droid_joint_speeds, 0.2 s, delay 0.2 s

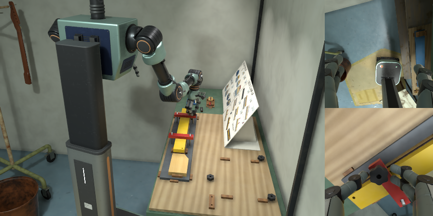R joints 20 9 74 9 -94 -165, 530 -309 115, 0 0 -100, -96 30 0, 41, tips 0 -30 146, 12 29 147, -12 29 147. L joints 38 -7 77 -6 -114 92, 593 181 277, 0 0 -100, 0 -100 0, 126, tips 0 75 145, 12 -74 147, -12 -74 147. Torso joints 890. Base. Camera -1102 -833 936, 83 37 -42, 41 -91 0

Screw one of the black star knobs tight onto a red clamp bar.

[0.00, 0.01, 0.00, 0.02, 0.00, 0.00, 0.69, 0.000, 0.009, 0.000, 0.000, -0.011, 0.000, 0.000, -0.009, 0.000, 0.00, 0.00, 0.00, 0.00, 0.00, 0.00, 0.00, 0.000, 0.000, 0.000, 0.000, 0.000, 0.000, 0.000, 0.000, 0.000, 0.000, 0.000, 0.000, 0.00]
